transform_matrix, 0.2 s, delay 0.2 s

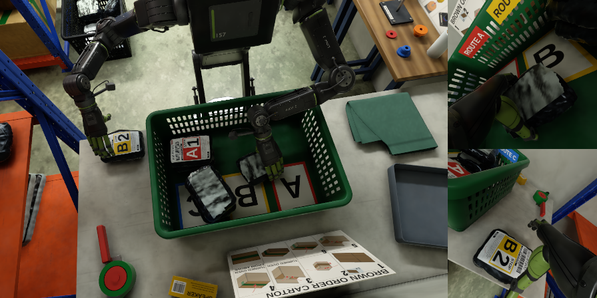R 275 -501 112, -2 12 -99, 100 3 -2, 96, tips 15 -35 107, 21 128 108, 4 130 109, -13 130 106, -30 122 87. L 461 51 40, -5 8 -100, -98 -20 3, 96, tips 15 16 121, 21 -116 117, 4 -113 122, -13 -112 119, -28 -107 100. Base. Camera 835 -171 1087, -40 7 -91, 18 98 -1
right matrix: -0.023 1.000 -0.019 0.275 0.992 0.025 0.123 -0.501 0.123 -0.016 -0.992 0.112; gripper: 0.096; thumb: 0.015 -0.035 0.107; index: 0.021 0.128 0.108; middle: 0.004 0.130 0.109; ring: -0.013 0.130 0.106; little: -0.030 0.122 0.087
left matrix: 0.197 -0.979 -0.052 0.461 -0.976 -0.201 0.085 0.051 -0.093 0.034 -0.995 0.040; gripper: 0.096; thumb: 0.015 0.016 0.121; index: 0.021 -0.116 0.117; middle: 0.004 -0.113 0.122; ring: -0.013 -0.112 0.119; little: -0.028 -0.107 0.100
base: 0.000 0.000 0.000

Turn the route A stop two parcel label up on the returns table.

right matrix: -0.077 0.996 0.040 0.281 0.985 0.069 0.158 -0.489 0.154 0.051 -0.987 0.121; thumb: 0.015 -0.037 0.106; index: 0.021 0.129 0.107; ring: -0.013 0.131 0.105; little: -0.031 0.125 0.083
left matrix: 0.197 -0.979 -0.052 0.462 -0.976 -0.201 0.083 0.052 -0.092 0.034 -0.995 0.059; thumb: 0.013 -0.014 0.125; index: 0.021 -0.103 0.121; middle: 0.004 -0.098 0.125; ring: -0.012 -0.105 0.121; little: -0.028 -0.107 0.101
